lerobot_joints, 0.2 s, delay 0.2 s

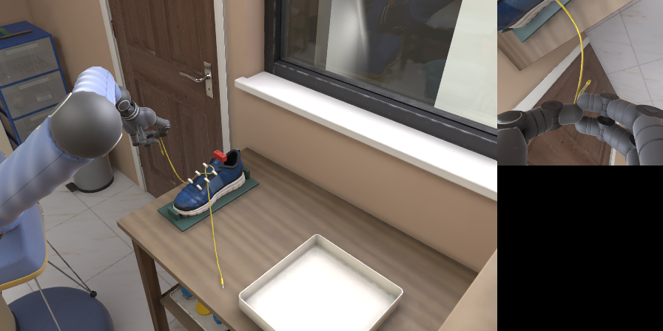R joints 140 36 -110 136 -51 6 27, 599 4 182, 41 38 -83, -90 27 -33, 0, tips 0 -8 158, 15 6 160, -15 5 159. Torso joints 399. Base. Camera 375 -1256 961, 33 74 -59, 91 -42 -2
{"j1.pos": 140.5, "j2.pos": 36.3, "j3.pos": -110.2, "j4.pos": 135.8, "j5.pos": -50.6, "j6.pos": 5.8, "j7.pos": 27.4, "grip.pos": 0, "thumb_x.pos": 0.0, "thumb_y.pos": -8.1, "thumb_z.pos": 157.7, "index_x.pos": 15.2, "index_y.pos": 5.6, "index_z.pos": 159.8, "middle_x.pos": -15.2, "middle_y.pos": 5.0, "middle_z.pos": 159.3, "t1.pos": 399.1, "forward.pos": 0.0, "left.pos": 0.0, "turn_left.pos": 0.0}

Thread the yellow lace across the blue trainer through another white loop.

{"j1.pos": 140.5, "j2.pos": 45.8, "j3.pos": -112.9, "j4.pos": 133.6, "j5.pos": -51.3, "j6.pos": 7.2, "j7.pos": 15.9, "grip.pos": 0, "thumb_x.pos": 0.0, "thumb_y.pos": -2.4, "thumb_z.pos": 154.3, "index_x.pos": 15.2, "index_y.pos": 0.6, "index_z.pos": 157.2, "middle_x.pos": -15.2, "middle_y.pos": 0.1, "middle_z.pos": 156.3, "t1.pos": 398.0, "forward.pos": 0.0, "left.pos": 0.1, "turn_left.pos": 0.0}
